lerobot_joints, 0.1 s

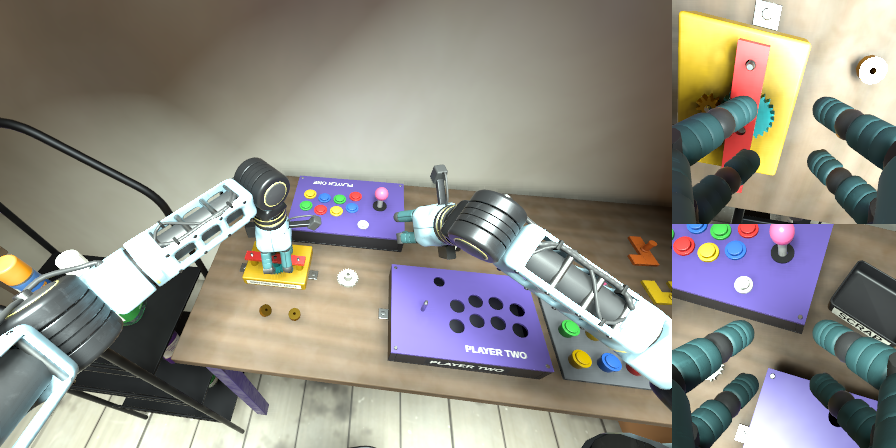R joints 17 49 -30 132 25 -81 136, 492 -209 218, 65 4 -75, 6 -100 0, 33, tips 19 -25 131, 19 24 131, -19 24 131, -19 -24 131. L joints 56 15 -65 74 54 -92 49, 517 63 108, 1 0 -100, -100 2 -1, 31, tips 18 24 131, 19 -23 131, -19 -23 131, -19 23 131. Torso joints 786. Base. Head -7 50. Camera 130 -10 681, 63 -8 -77, -12 -99 0
{"right_j1.pos": 16.6, "right_j2.pos": 49.3, "right_j3.pos": -29.8, "right_j4.pos": 131.9, "right_j5.pos": 24.8, "right_j6.pos": -81.0, "right_j7.pos": 136.1, "right_grip.pos": 29, "right_thumb_x.pos": 18.6, "right_thumb_y.pos": -24.5, "right_thumb_z.pos": 131.4, "right_index_x.pos": 18.6, "right_index_y.pos": 24.2, "right_index_z.pos": 131.2, "right_middle_x.pos": -18.6, "right_middle_y.pos": 24.1, "right_middle_z.pos": 130.9, "right_ring_x.pos": -18.6, "right_ring_y.pos": -24.3, "right_ring_z.pos": 131.4, "left_j1.pos": 55.7, "left_j2.pos": 15.3, "left_j3.pos": -65.4, "left_j4.pos": 73.8, "left_j5.pos": 54.1, "left_j6.pos": -92.5, "left_j7.pos": 49.3, "left_grip.pos": 27, "left_thumb_x.pos": 18.5, "left_thumb_y.pos": 23.8, "left_thumb_z.pos": 130.8, "left_index_x.pos": 18.6, "left_index_y.pos": -23.0, "left_index_z.pos": 131.0, "left_middle_x.pos": -18.6, "left_middle_y.pos": -23.1, "left_middle_z.pos": 130.6, "left_ring_x.pos": -18.6, "left_ring_y.pos": 23.0, "left_ring_z.pos": 130.8, "t1.pos": 786.1, "forward.pos": 0.0, "left.pos": 0.0, "turn_left.pos": 0.0, "pan.pos": -6.9, "tilt.pos": 50.3}

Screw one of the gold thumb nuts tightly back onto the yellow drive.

{"right_j1.pos": 16.6, "right_j2.pos": 49.2, "right_j3.pos": -29.8, "right_j4.pos": 131.8, "right_j5.pos": 24.8, "right_j6.pos": -81.0, "right_j7.pos": 136.0, "right_grip.pos": 29, "right_thumb_x.pos": 18.6, "right_thumb_y.pos": -24.6, "right_thumb_z.pos": 131.4, "right_index_x.pos": 18.6, "right_index_y.pos": 24.3, "right_index_z.pos": 131.1, "right_middle_x.pos": -18.6, "right_middle_y.pos": 23.9, "right_middle_z.pos": 131.6, "right_ring_x.pos": -18.6, "right_ring_y.pos": -24.4, "right_ring_z.pos": 131.3, "left_j1.pos": 49.4, "left_j2.pos": 16.3, "left_j3.pos": -65.9, "left_j4.pos": 86.2, "left_j5.pos": 50.6, "left_j6.pos": -95.9, "left_j7.pos": 71.9, "left_grip.pos": 29, "left_thumb_x.pos": 18.5, "left_thumb_y.pos": 24.5, "left_thumb_z.pos": 131.0, "left_index_x.pos": 18.6, "left_index_y.pos": -24.7, "left_index_z.pos": 131.3, "left_middle_x.pos": -18.6, "left_middle_y.pos": -24.5, "left_middle_z.pos": 130.9, "left_ring_x.pos": -18.6, "left_ring_y.pos": 24.6, "left_ring_z.pos": 131.2, "t1.pos": 785.9, "forward.pos": 0.0, "left.pos": -0.2, "turn_left.pos": 0.0, "pan.pos": -6.8, "tilt.pos": 50.3}
